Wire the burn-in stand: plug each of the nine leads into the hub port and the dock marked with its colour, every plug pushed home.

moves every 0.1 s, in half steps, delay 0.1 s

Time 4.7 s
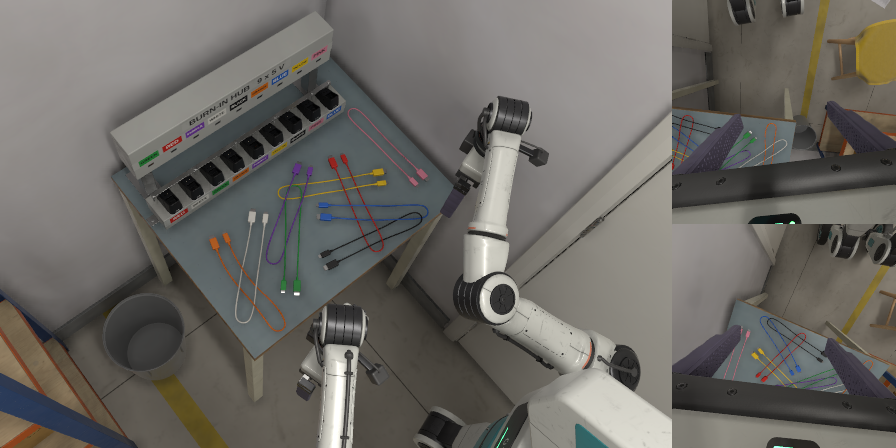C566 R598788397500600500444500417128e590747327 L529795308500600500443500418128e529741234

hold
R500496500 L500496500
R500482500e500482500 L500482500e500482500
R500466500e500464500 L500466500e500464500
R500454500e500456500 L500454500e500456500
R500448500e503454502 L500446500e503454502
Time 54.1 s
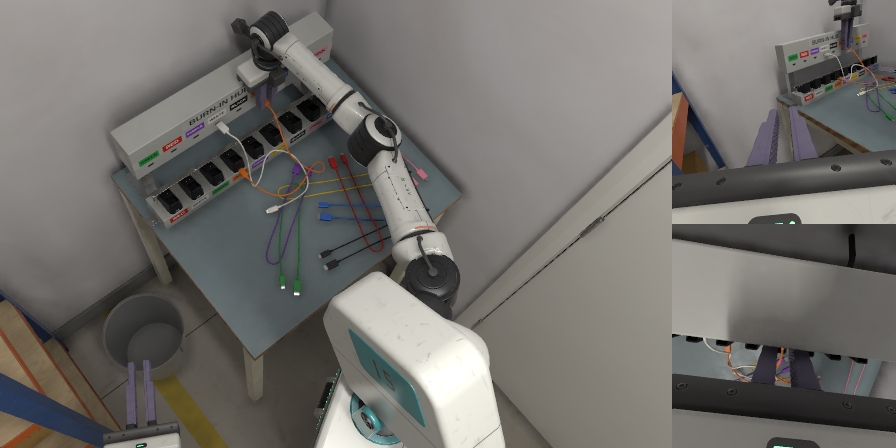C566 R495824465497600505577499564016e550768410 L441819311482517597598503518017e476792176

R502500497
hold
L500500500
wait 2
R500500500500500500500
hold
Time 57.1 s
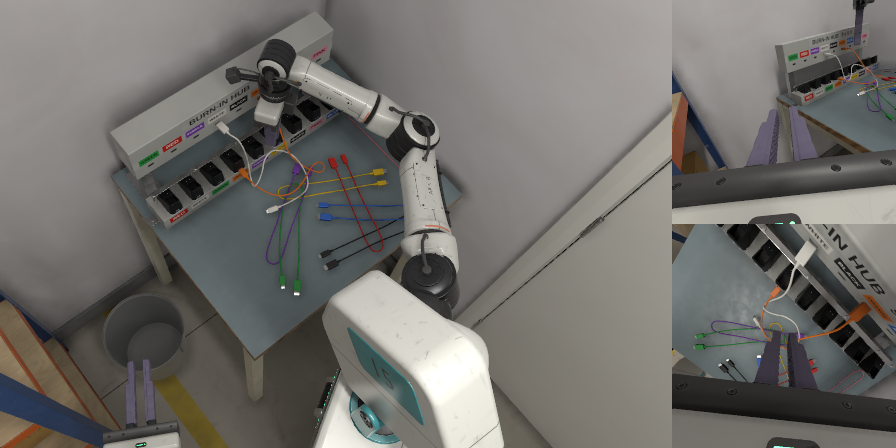C566 R500817431500600493512506599005e570769413 L441819311482517597598503518017e476792176

R507504407490434493500
R507514424492446494500
R503534451493466495500
R501556474497482498500
R500582490
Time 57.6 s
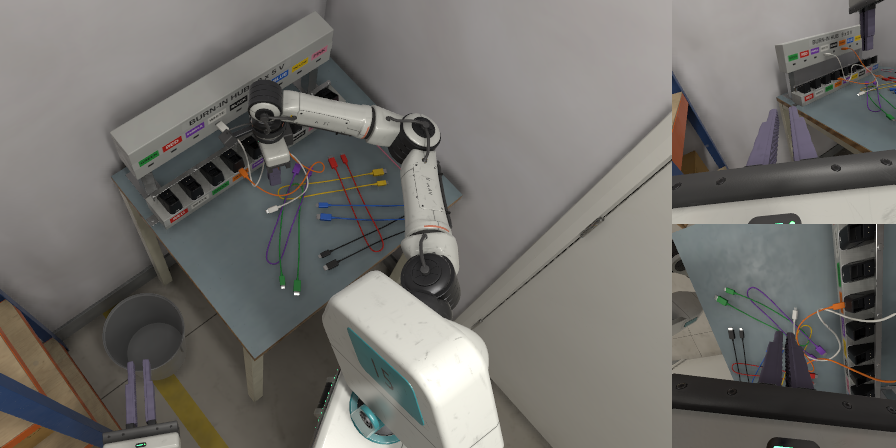C566 R502823411509599490465513593005e569771413 L441819311482517597598503518017e476792176

R501594498
R500588500
R500570500
R500542500
R500518500
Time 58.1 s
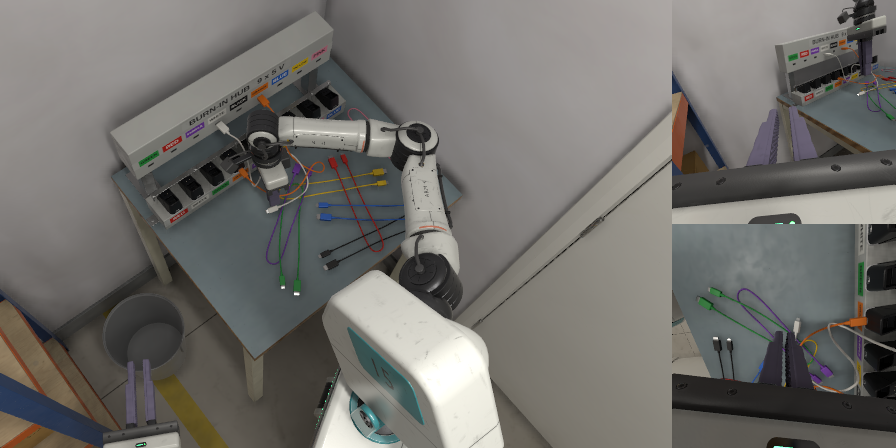C566 R502844411510599490464513592005e571776412 L441819311482517597598503518017e476792176

R500506500
hold
hold
R499498502502500501500
R502500501506498502500
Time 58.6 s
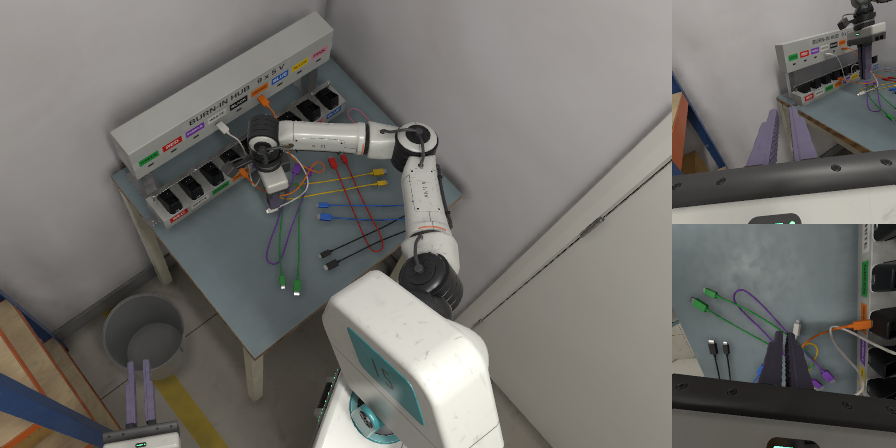C566 R502845411509599490464512592005e571776412 L441819311482517597598503518017e476792176

R502500501514496505500
R503500500520492509500
R504500501527490514500
R504500501530490514500
R504504501525492513500
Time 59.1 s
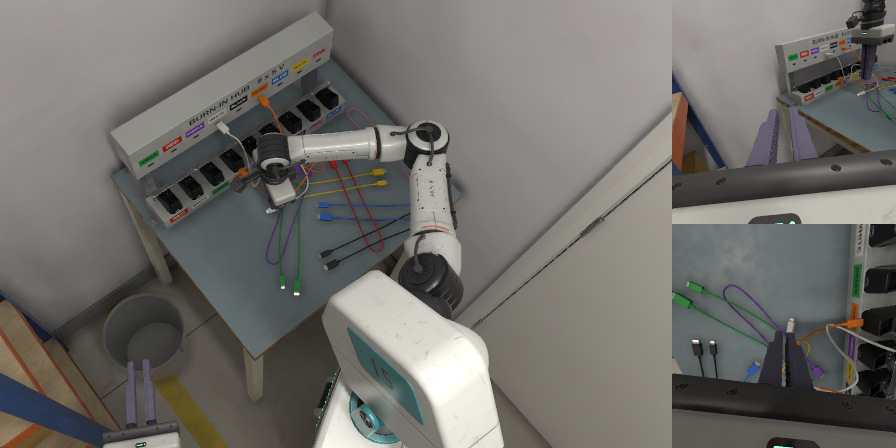C566 R503846411500599511457490590005e577773412 L441819311482517597598503518017e476792176

R502512501519494511500
R502530501511496505500
R500544500
R500550500
R500548500
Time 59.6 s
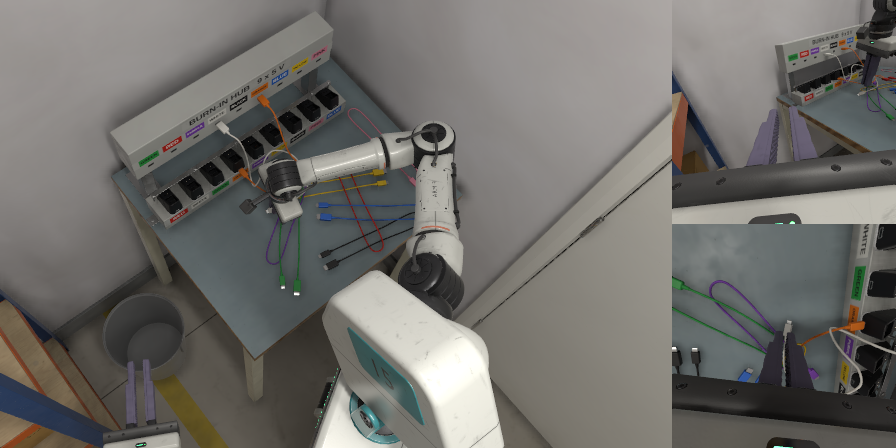C566 R503854411495598521455479587005e579775412 L441819311482517597598503518017e476792176

R502538501
R499522504
R501508513
R499502519500500500515
R499500519
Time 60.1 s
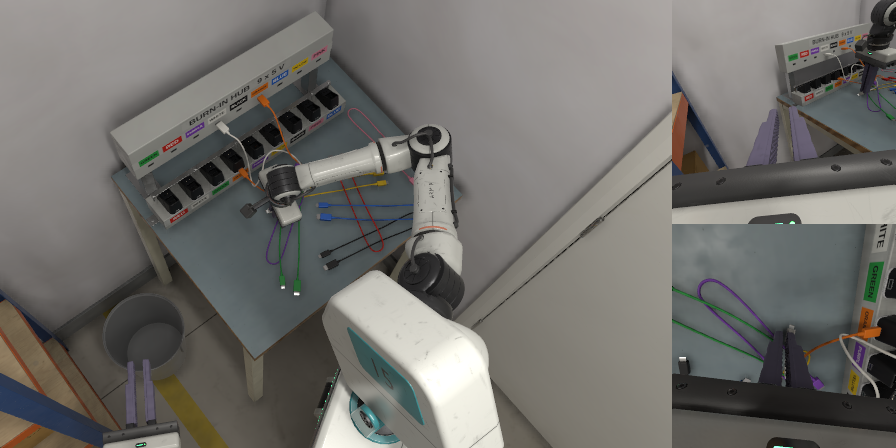C566 R503860413495598521455479587005e579776411 L441819311482517597598503518017e476792176

R500498514
R499498509
hold
hold
R500502500
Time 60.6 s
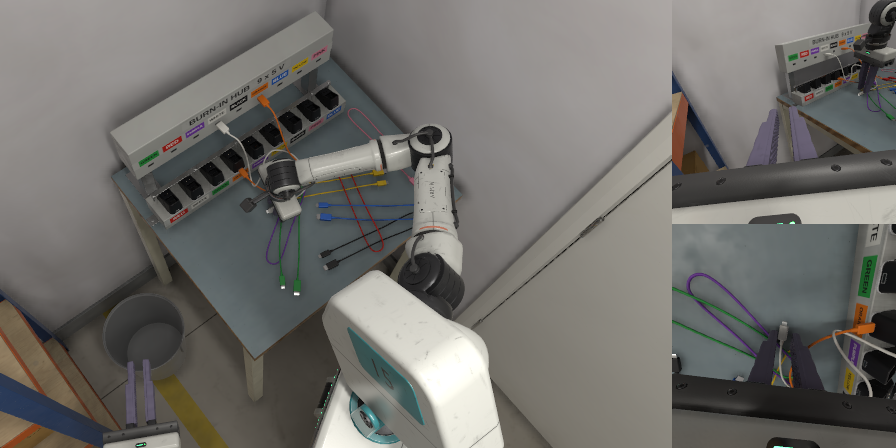C566 R503860416495598520455479587020e579776411 L441819311482517597598503518017e476792176

R500508500
R503514500
R501514498
R500510500
R500506500
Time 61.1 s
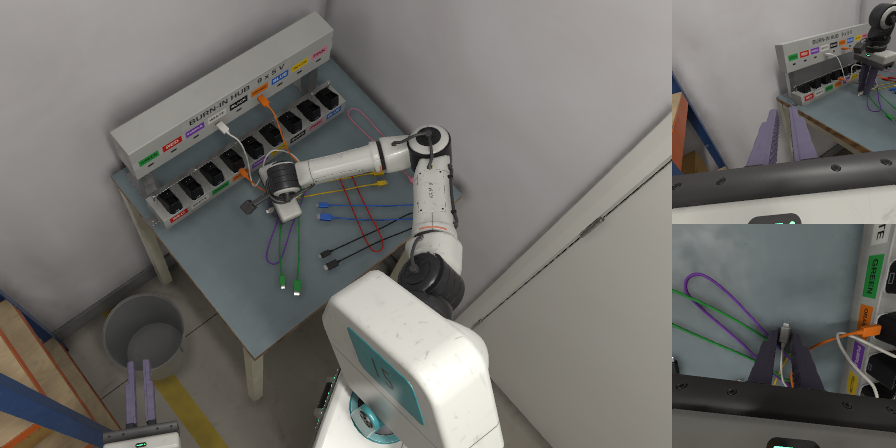C566 R503862415495598521455479587020e579777411 L441819311482517597598503518017e476792176

hold
hold
hold
R500500500499500502500
R499502502493498503500
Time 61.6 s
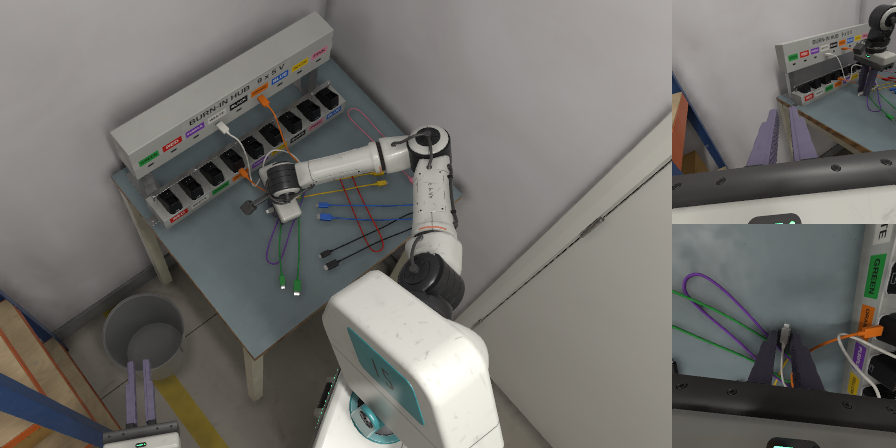C566 R503863415494598520455479587020e579777411 L441819311482517597598503518017e476792176

R500502503487498505500
R500502503483498507500
R500500503487498505500
R499500502492500504500
R500500500496500502500
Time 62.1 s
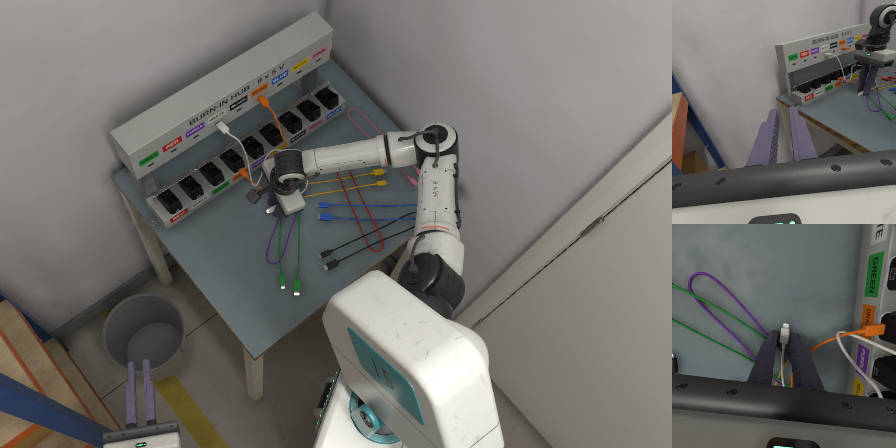C566 R503863416490599509454487588020e582774411 L441819311482517597598503518017e476792176

R500500500
hold
R498500499500500500480
hold
R500500500
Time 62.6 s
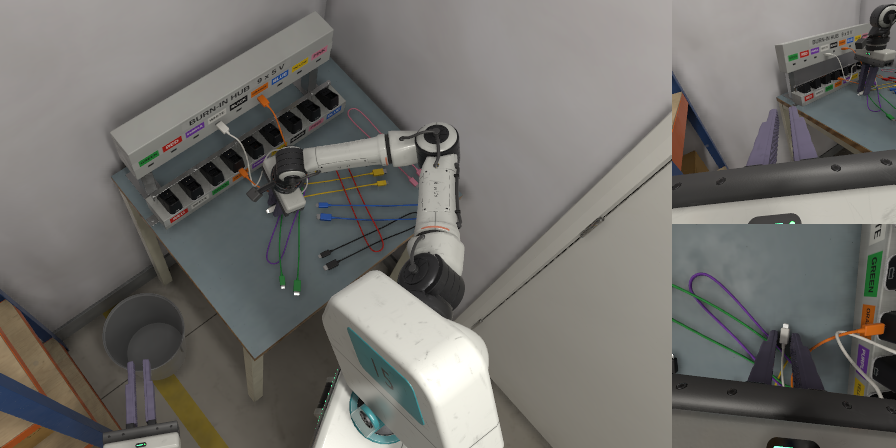C566 R503863416489599508454488588020e582774411 L441819311482517597598503518017e476792176

hold
hold
hold
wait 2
R500494500
R500482500
